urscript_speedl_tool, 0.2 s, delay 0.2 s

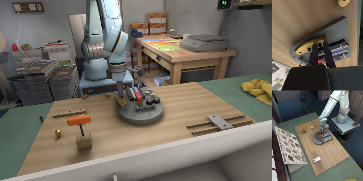R -76 272 552, 0 100 0, 6 0 100, 15. Camera 349, -2 44 90, 100 4 0

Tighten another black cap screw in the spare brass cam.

speedl(in_tool([-0.013, 0.003, 0.000, -0.04, 0.00, -2.13]), a=5)
rq_move(203)
